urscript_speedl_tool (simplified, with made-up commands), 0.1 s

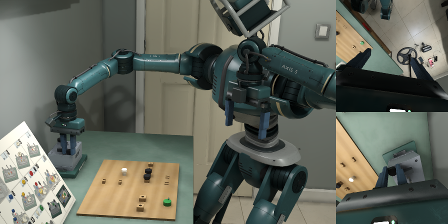R -338 574 1340, 0 100 1, -97 0 25, 22. L 219 357 1026, 0 100 0, 60 0 -80, 110. Base. Camera 671, 1 30 95, 100 -3 0

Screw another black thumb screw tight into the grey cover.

right: speedl(in_tool([0.003, -0.003, 0.000, 0.00, 0.00, 0.00]), a=5)
right: rq_move(217)
left: speedl(in_tool([0.000, 0.000, 0.000, 0.00, 0.00, 0.00]), a=5)
left: rq_move(0)
set_base([0.000, 0.000, 0.00])
